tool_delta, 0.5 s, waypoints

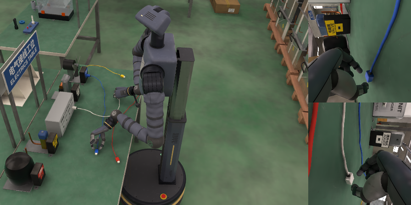R -149 1450 1719, -25 64 72, -94 0 -33, 11, tips 15 29 123, 16 65 124, 6 44 73, -10 40 65, -21 40 59. L -234 1451 1229, 0 64 -77, 100 0 0, 13, tips 16 -27 124, 16 -66 125, 6 -43 73, -10 -41 65, -21 -39 59. Base. Camera 1481, 5 66 75, 100 -7 0

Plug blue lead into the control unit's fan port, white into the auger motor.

R511500509500500500507t500495501i499505501m500500501r500500501l500500501 L512499509500500500505t499503501i499496501m500500501r500500501l500500501 B500500500
